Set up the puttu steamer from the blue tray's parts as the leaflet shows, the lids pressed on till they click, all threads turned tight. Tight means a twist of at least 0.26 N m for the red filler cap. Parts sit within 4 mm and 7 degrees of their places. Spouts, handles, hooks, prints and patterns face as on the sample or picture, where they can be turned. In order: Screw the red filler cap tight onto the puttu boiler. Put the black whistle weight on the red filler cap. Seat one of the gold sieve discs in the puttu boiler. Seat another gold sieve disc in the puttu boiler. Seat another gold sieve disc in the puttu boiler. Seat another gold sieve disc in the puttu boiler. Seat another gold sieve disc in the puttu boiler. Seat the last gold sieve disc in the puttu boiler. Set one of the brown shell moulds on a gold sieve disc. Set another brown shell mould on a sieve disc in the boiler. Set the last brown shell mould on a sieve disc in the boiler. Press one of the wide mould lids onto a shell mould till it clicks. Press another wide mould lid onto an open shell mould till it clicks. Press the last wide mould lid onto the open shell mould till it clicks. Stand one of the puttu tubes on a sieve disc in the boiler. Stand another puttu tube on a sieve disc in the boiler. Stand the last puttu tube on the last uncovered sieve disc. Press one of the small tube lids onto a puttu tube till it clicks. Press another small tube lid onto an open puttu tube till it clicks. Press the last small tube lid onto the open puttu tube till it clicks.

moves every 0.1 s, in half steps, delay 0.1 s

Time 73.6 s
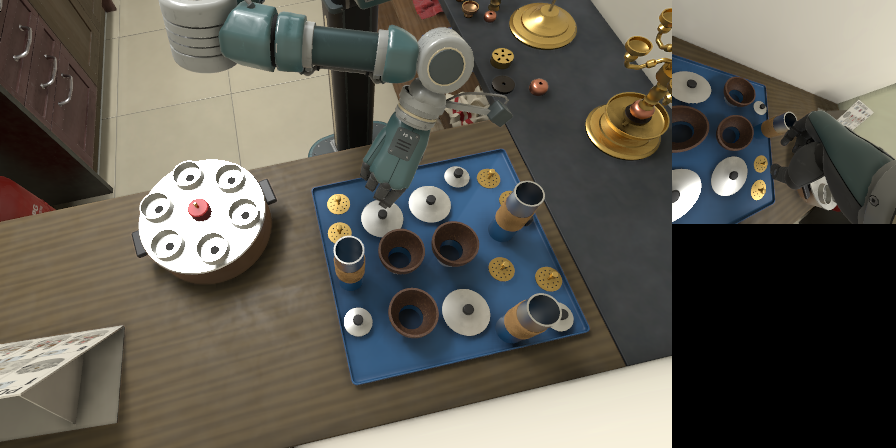C565 R519646338483598513466507406020t515522625i515572626m506544574r490540567l478539560e454588370

R638488510504458506500r500500499
R637492514504460506500
R637494516504460506500
R635498518502460506500
R633508520502462506500
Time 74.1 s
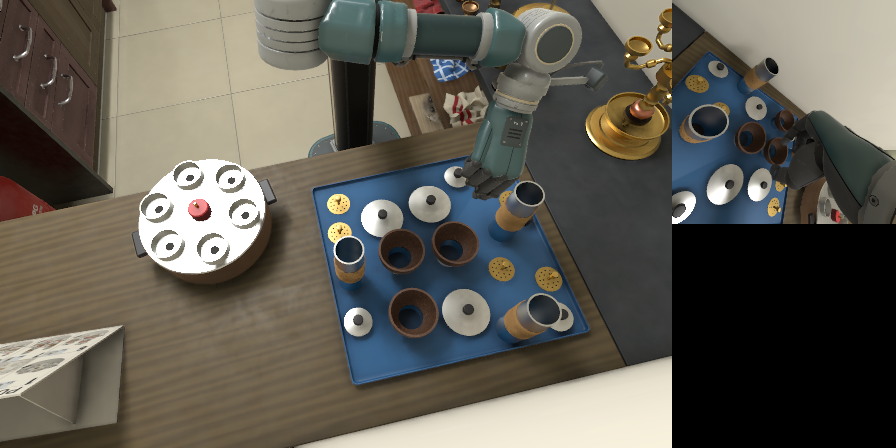C565 R552644341473596510499509400021t515522624i515572626m506544574r490540566l478539560e479587368

R633520522502462506500
R625540521500464504500
R613564522500466504500
R583594518500470504500
R553614512498472504500e544600503
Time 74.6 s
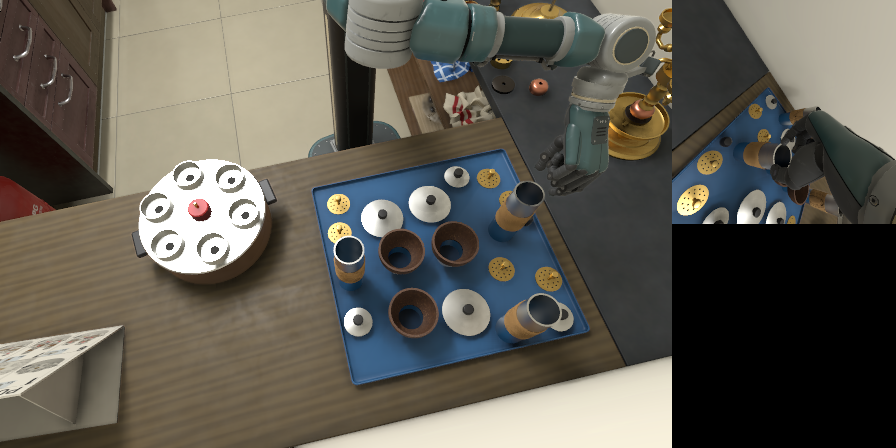C565 R586658346465594500533512406021t515522624i515572626m506544574r490540566l478539560e511596374

R524622506498482502500e515624493
R504618500e502622498
R496592500e498594502
R496564502e498568504
R498532502e498546504
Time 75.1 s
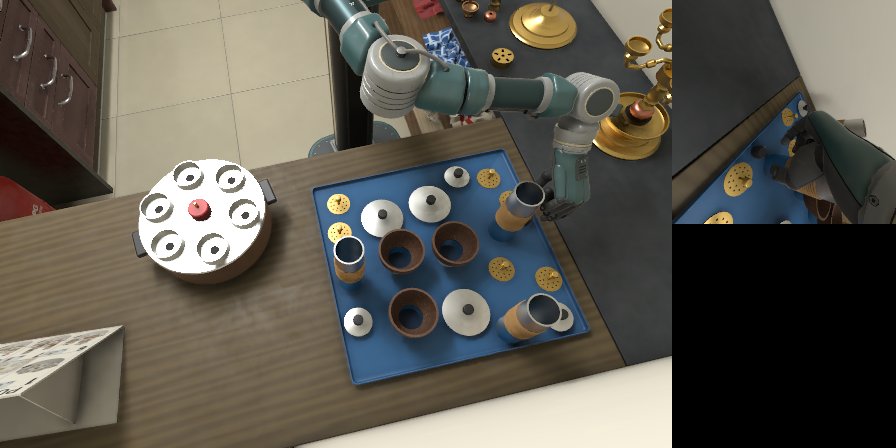C565 R589683346464593497540512409021t515522624i515572626m506544574r490540566l478539560e514619374

R498510500e498528504
R498504502e500512502
hold
hold
hold
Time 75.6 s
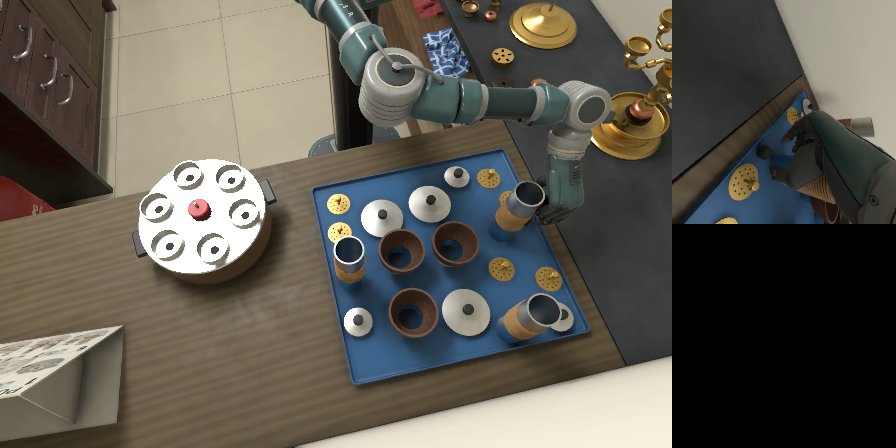C565 R589686346464593496540512409021t515522624i515572626m506544574r490540566l478539560e513625375

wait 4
R498500500
hold
R500500502
hold
R500502504
R500514502
R500528502
